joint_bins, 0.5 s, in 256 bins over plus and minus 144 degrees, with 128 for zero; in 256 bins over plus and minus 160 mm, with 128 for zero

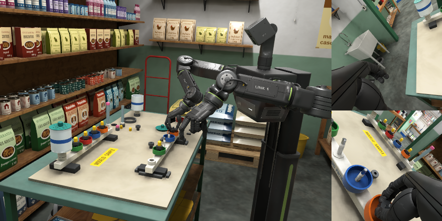R joints 102 34 -118 127 47 -79 114, 459 -95 103, 1 0 -100, 98 -19 1, 13, tips 16 24 104, 19 45 104, 5 55 106, -9 35 47, -18 35 43. L joints 126 76 -115 104 76 -68 41, 530 411 264, 0 0 -100, -98 -21 0, 69, tips 13 2 105, 20 -80 105, 5 -80 105, -8 -33 55, -18 -33 50. Torso joints 753. Base. Camera 834 1244 598, -23 -93 -28, -97 23 5

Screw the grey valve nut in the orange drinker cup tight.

129 127 127 128 129 129 128 0 127 129 127 128 129 128 128 128 128 128 128 128 128 128 128 128 128 128 128 128 128 128 218 128 128 128 128 128 128 128 128 128 128 128 128 128 128 128 128 128 128 128
